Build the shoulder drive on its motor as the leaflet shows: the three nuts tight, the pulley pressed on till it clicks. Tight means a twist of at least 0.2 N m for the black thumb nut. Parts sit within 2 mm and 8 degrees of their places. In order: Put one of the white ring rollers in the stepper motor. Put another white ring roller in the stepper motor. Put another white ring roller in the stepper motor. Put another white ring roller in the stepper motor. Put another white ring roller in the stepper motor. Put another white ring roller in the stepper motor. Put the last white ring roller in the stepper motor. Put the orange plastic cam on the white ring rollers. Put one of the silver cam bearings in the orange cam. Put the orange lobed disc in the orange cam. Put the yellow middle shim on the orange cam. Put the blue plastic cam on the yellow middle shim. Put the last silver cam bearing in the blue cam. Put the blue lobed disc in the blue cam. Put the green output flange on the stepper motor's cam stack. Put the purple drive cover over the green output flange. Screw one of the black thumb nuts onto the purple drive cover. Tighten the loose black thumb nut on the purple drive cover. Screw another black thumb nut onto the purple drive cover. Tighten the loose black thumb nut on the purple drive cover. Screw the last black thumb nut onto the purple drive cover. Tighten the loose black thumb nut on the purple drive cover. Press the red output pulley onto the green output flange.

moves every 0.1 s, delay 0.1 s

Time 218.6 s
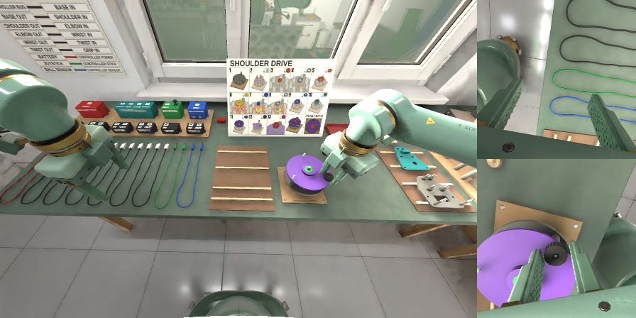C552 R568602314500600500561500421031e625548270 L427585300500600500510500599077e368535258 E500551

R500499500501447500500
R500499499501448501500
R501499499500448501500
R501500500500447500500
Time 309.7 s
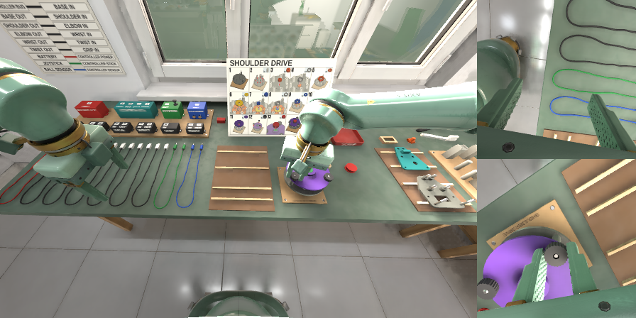C552 R543602315500600500413500550025e608530288 L427585300500600500510500599077e368535257 E500551

R499499499501551499500
R499499500500550500500e500506500
R499499500500551500500
R499499500500551500500
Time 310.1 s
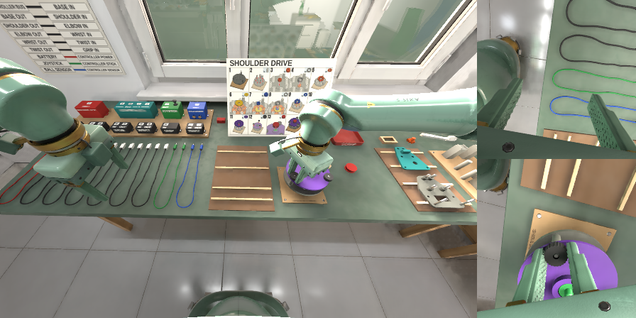C552 R543602315500600500473500596025e608534288 L427585300500600500510500599077e368535258 E500551

R499499500501550500500
R499499501501551500500
R498499501501551500500
R498499501501551500500
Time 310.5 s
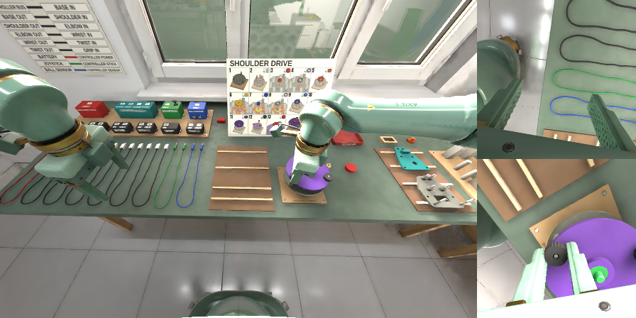C552 R543602315500600500549500587025e609538288 L427585300500600500510500599077e368535258 E500551

R499499502501551500500
R499499502501550500500
R499499502501550499500
R499499502501550499500
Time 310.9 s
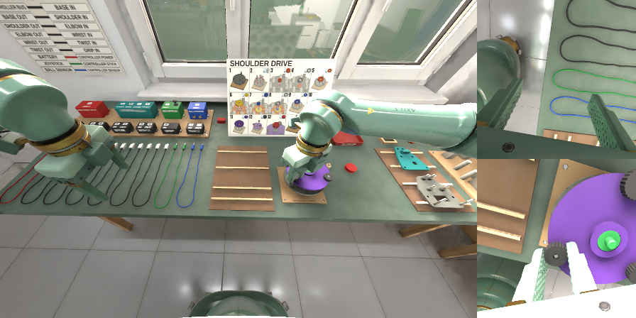C552 R543602315500600499593501537025e610542288 L427585300500600500510500599077e368535258 E500551

R499499502501551499500
R500499502501551499500
R500499502501550499500
R500499502501551499500
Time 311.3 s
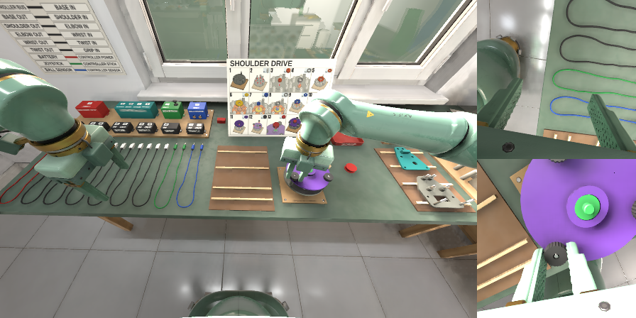C552 R543602315500600499588500452025e610549287 L427585300500600500510500599077e368535258 E500551

R500499502501550499500
R500499502501550499500
R500499502501551499500
R501499501500551499500
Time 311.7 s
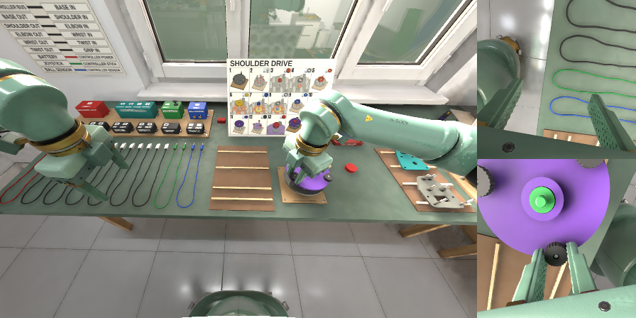C552 R543602315500600500529500404025e609554286 L427585300500600500510500599077e368535258 E500551

R501499501500551500500
R501499501500548500500
R500499500500533499500
R500499500500518499500
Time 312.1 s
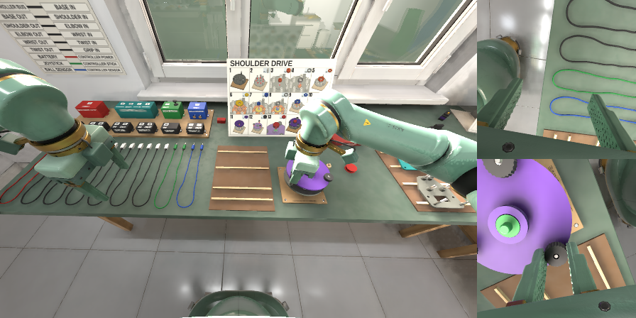C552 R543602315500600500464500407025e608559286 L427585300500600500510500599077e368535258 E500551

R500499500500508500500
hold
hold
R501499500501500500515
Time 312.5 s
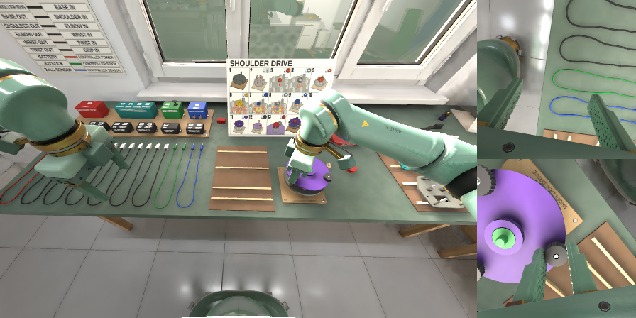C552 R543602315500600500448500414025e607560286 L427585300500600500510500599077e368535258 E500551

R501499500501500500506
hold
R500499499500499500500
R499499499500496500500
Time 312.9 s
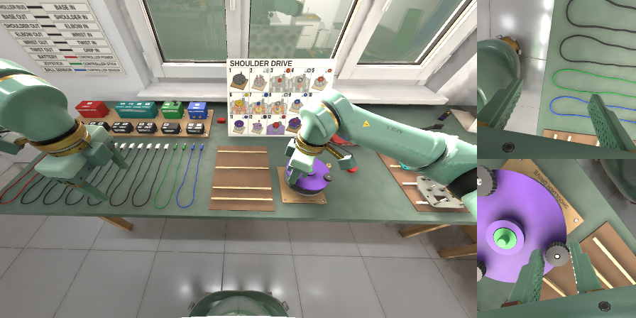C552 R543602315500600501448500414031e608560286 L427585300500600500510500599077e368535258 E500551

R500500499500477500500
R500500500500456500500
R500499500500448500500
R500499499500447500500
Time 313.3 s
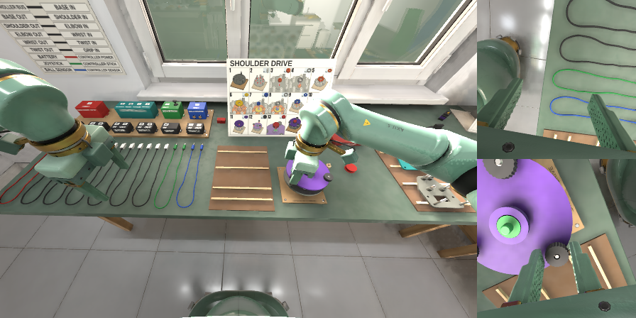C552 R543602315500600501492501400031e608555286 L427585300500600500510500599077e368535258 E500551

R500499499499446501500
R501499500499446501500
R501499500500446500500
R500499500501447500500
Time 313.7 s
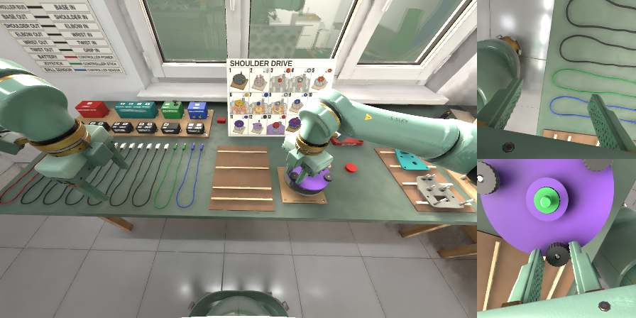C552 R543602315500600500568500427031e609549287 L427585300500600500510500599077e368535258 E500551

R500499499500447501500
R500499499500446501500
R500500500500446501500
R500500500500446500500
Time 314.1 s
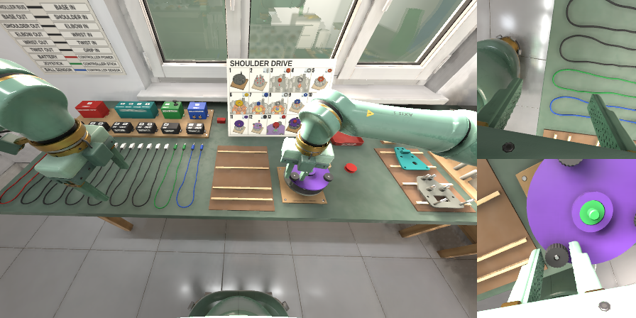C552 R543602315500600500600500500031e610544288 L427585300500600500510500599077e368535258 E500551

R500499500500446500500
R500499499500446501500
R500499499500447501500
R500499499500446500500
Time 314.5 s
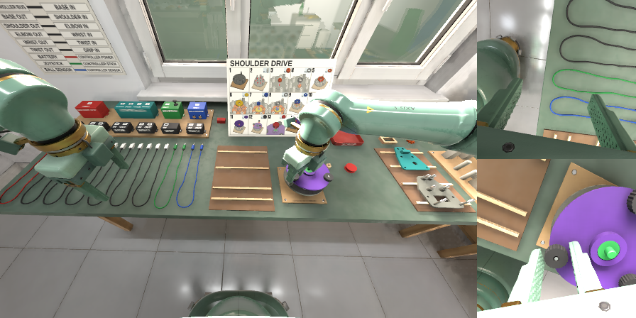C552 R543602315500600500575500567031e609540288 L427585300500600500510500599077e368535258 E500551

R500499500500446500500
R500499500499447500500
R501499500499446500500
R501500499500446501500
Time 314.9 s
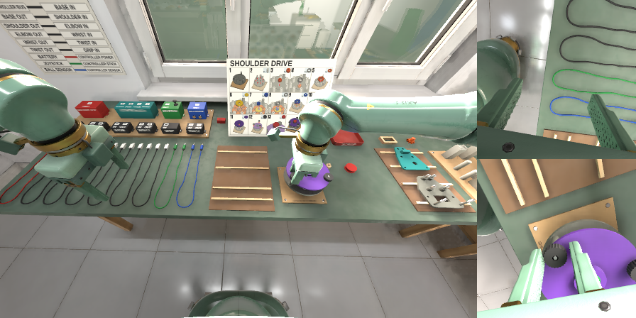C552 R543602315500600500491500600031e608534289 L427585300500600500510500599077e368535258 E500551

R500500499500446501500
R500499500500446500500
R500499500500446500500
R500499500500446500500
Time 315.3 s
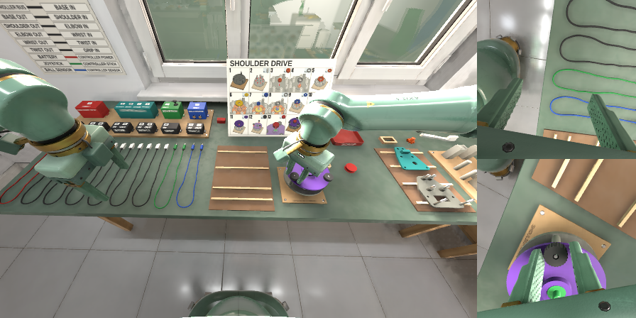C552 R543602315500600501420500561031e608529289 L427585300500600500510500599077e368535258 E500551

R500499499499446500500
R500499499499449500500
R500500500500461501500
R500501500500476500500
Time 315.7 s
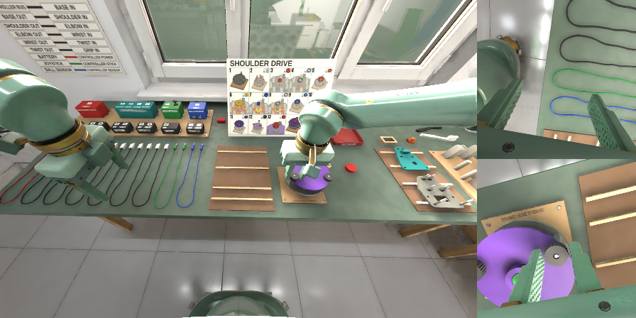C552 R543602315500600500401500487031e607526289 L427585300500600500510500599077e368535258 E500551

R500500499500489500500
hold
R501499500500500500500
R501500500500500500469
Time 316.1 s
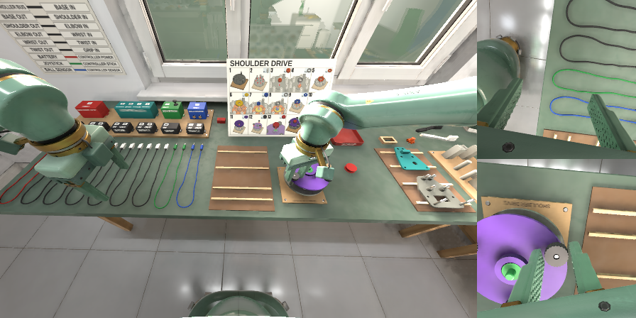C552 R543602315500600500404500472031e607526289 L427585300500600500510500599077e368535258 E500551

hold
hold
hold
R501500500500504499500
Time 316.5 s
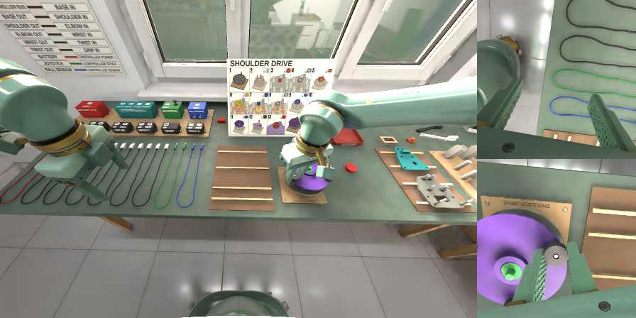C552 R543602315500600500404500472025e607526289 L427585300500600500510500599077e368535258 E500551

R501500499500522499500
R501500499500541499500
R501500499500550499500
R500500499500551499500
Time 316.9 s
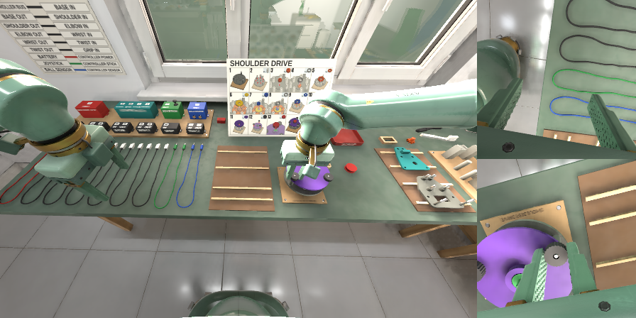C552 R543602315500600500403500523025e607528289 L427585300500600500510500599077e368535258 E500551

R500500499500551499500
R500499499500550500500
R500499500500550500500
R499499500500550499500
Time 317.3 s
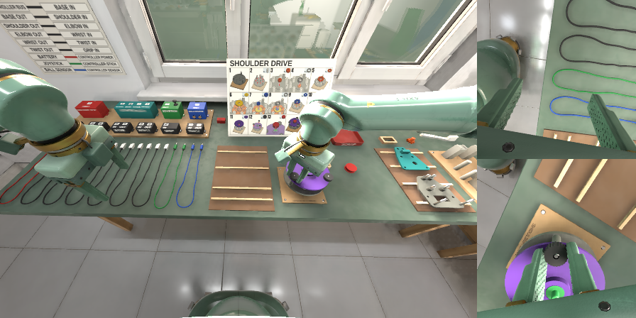C552 R543602315500600500447500585025e608532288 L427585300500600500510500599077e368535258 E500551

R499499500500550499500
R499499500501551500500
R499499501501551500500
R499499501501551500500
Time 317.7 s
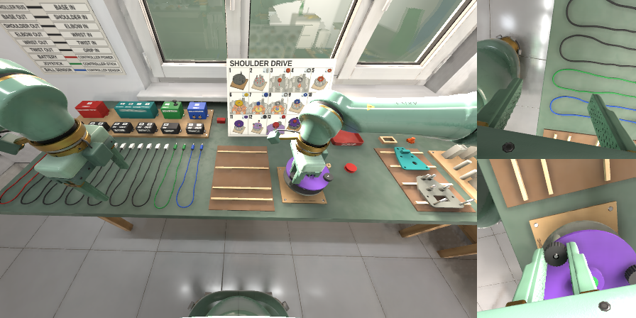C552 R543602315500600500522500598025e609537288 L427585300500600500510500599077e368535258 E500551

R499499501501551500500
R499499501501550500500
R499499502501551500500
R499499502501550499500
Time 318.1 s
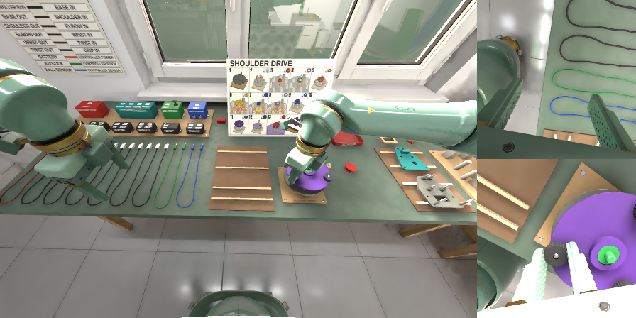C552 R543603315500600499584501554025e610541288 L427585300500600500510500599077e368535258 E500551

R499499502501551499500
R499499502501551499500e499507500
R499499502501550499500
R500499502501551499500
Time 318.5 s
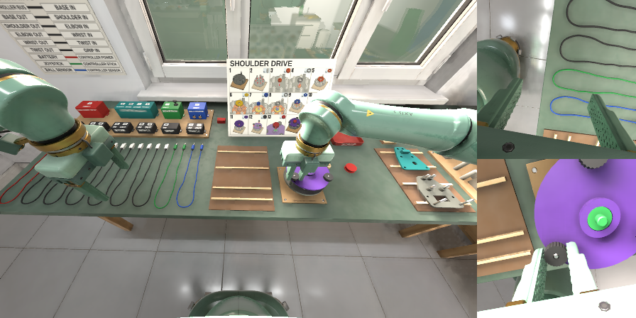C552 R543603315500600499598500480025e609546287 L427585300500600500510500599077e368535258 E500551

R500499502501551499500
R500499502501550499500
R500499502501550499500
R500499502501551499500
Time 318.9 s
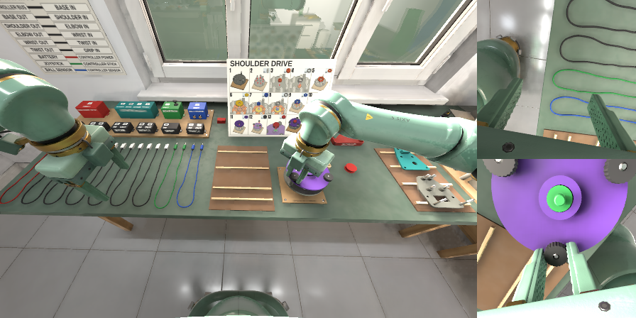C552 R543603315500600500555500417025e609551287 L427585300500600500510500599077e368535258 E500551

R501499502501551499500
R501499501500550499500
R501499501500550499500
R501499501500548499500
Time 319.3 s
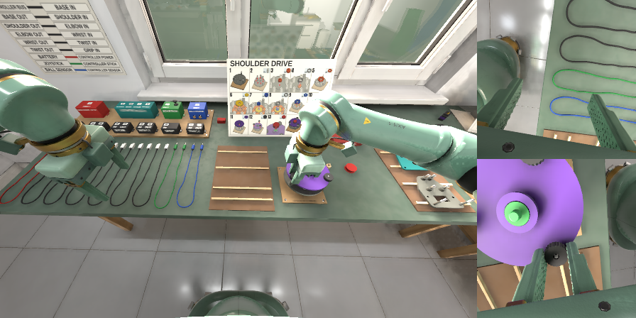C552 R543603315500600500490500400025e609555286 L427585300500600500510500599077e368535258 E500551

R501499501501534500500
R500499500501518500500
R500499500500507500500
hold
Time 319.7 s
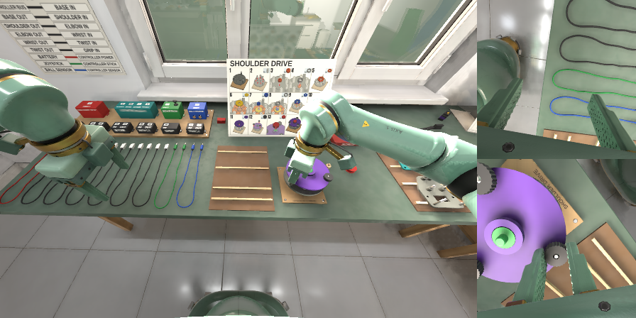C552 R543603315500600500449500414025e608560286 L427585300500600500510500599077e368535258 E500551

hold
R501499500500500500515
R501499500500500500506
hold
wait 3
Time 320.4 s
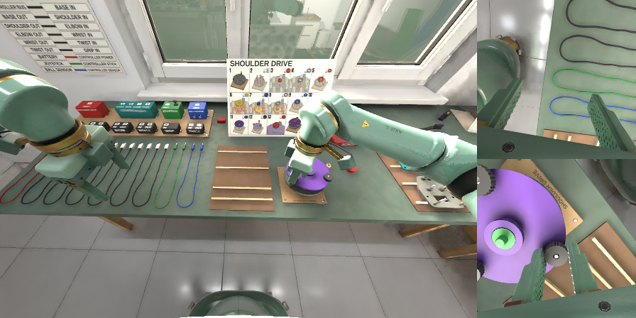C552 R543603315500600500449500414031e608560286 L427585300500600500510500599077e368535258 E500551

R500499499500488500500
R500499499500466500500
R500500500500450500500
R500500500500446500500
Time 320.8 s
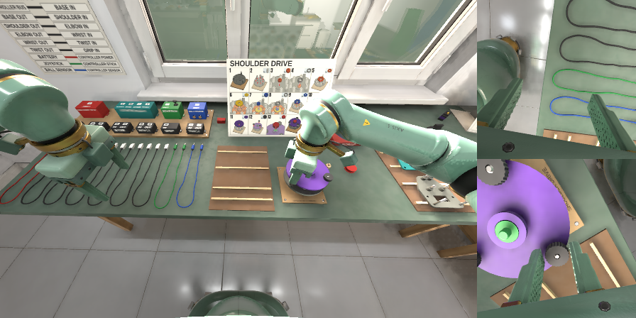C552 R543603315500600500471500404031e608557286 L427585300500600500510500599077e368535258 E500551

R500499499500447501500
R500499499500447501500
R500499500500446500500
R500499500500446500500
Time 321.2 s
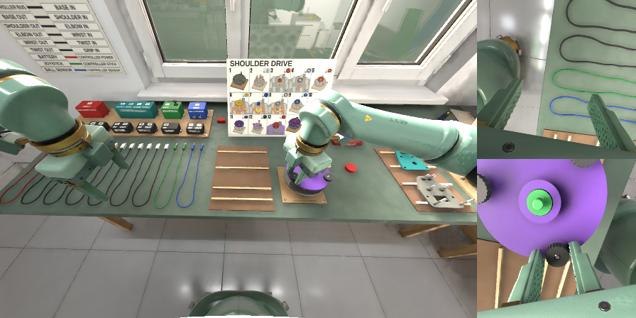C552 R543603315500600500560500420031e609550287 L427585300500600500510500599077e368535258 E500551

R500499499500447501500
R501500499500446501500
R500500500500446500500
R500499500500446500500
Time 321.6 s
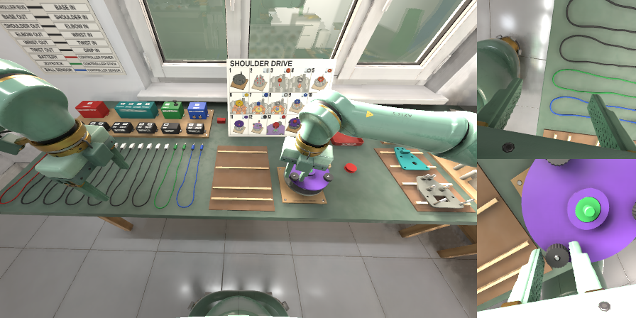C552 R543603315500600500599500490031e609544288 L427585300500600500510500599077e368535258 E500551

R500499499500446501500
R500499499500446501500
R500499500500447500500
R500499500500446500500
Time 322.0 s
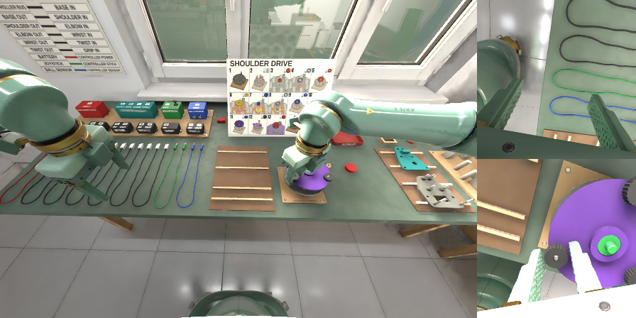C552 R543603315500600500581500558031e609540288 L427585300500600500510500599077e368535258 E500551

R500499499499445500500
R501499499499445500500
R501500500500447501500
R500500500500447501500
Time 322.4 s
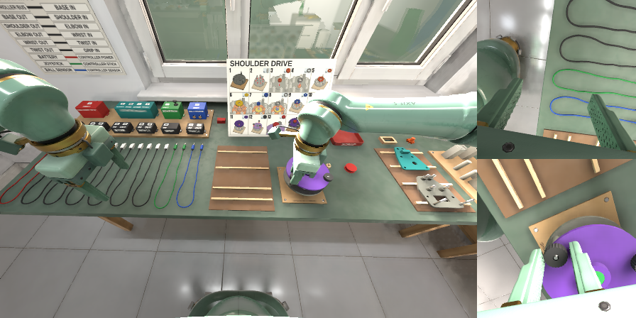C552 R543603315500600500501500600031e609534288 L427585300500600500510500599077e368535258 E500551

R500499500500447500500
R500499499499447500500
R500499499499446500500
R500499500500445501500
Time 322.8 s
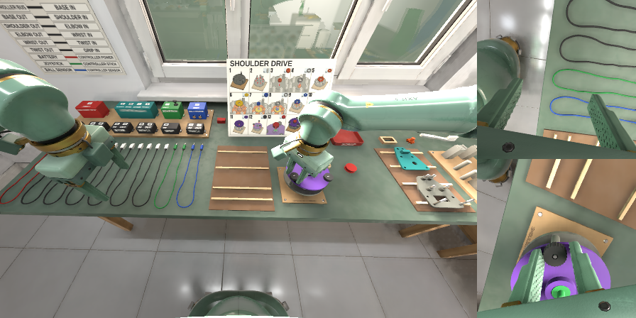C552 R543603315500600500428500569031e607530289 L427585300500600500510500599077e368535258 E500551

R500499500500446501500
R500499499500447500500
R500500499500455500500
R501500500499469500500
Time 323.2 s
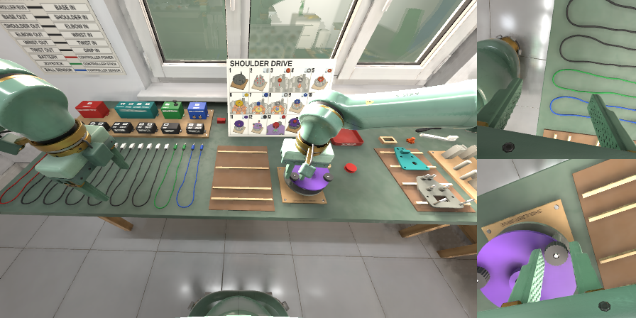C552 R543603315500600501400500503031e607527289 L427585300500600500510500599077e368535258 E500551

R500500500499482500500
R500500499500493500500
hold
hold
